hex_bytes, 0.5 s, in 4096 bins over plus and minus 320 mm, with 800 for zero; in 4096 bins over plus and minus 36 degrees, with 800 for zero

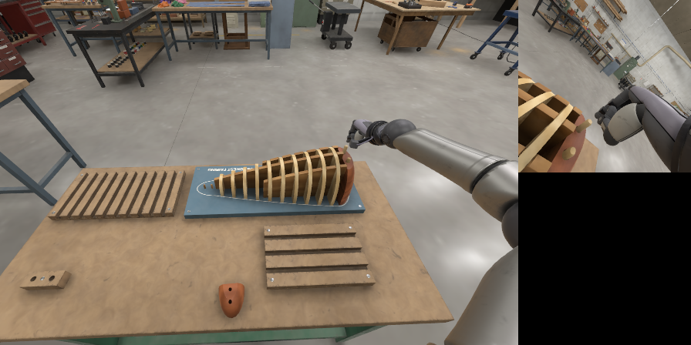R 297 429 558, -10 94 33, -2 -33 94, 0, tips 18 37 67, 14 40 105, 5 37 63, -8 34 55. Base. Camera 653, 0 72 69, 100 0 0

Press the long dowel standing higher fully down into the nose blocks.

7F37CB880800800800FFF800800800800800800800800800800800800800800800
